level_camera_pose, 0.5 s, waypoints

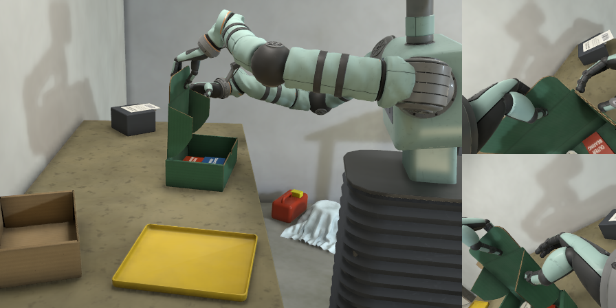R -92 353 1465, -19 15 -97, -98 0 20, 40, tips 13 16 104, 17 67 105, 3 70 105. L -117 301 1388, -14 99 2, 98 14 -14, 0, tips 12 -35 104, 18 -44 105, 2 -44 105. Base. Camera 537, 1 34 94, 100 -4 0
R477588616481515403402500520040t500500500i500500500m500500500 L471575597486599502598514486000t500500500i500500500m500500500 B500500500

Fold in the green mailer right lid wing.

R476588607486515402401501515030t500504500i501497500m500490500 L470577597486599502598514486000t503474486i498517492m502510495
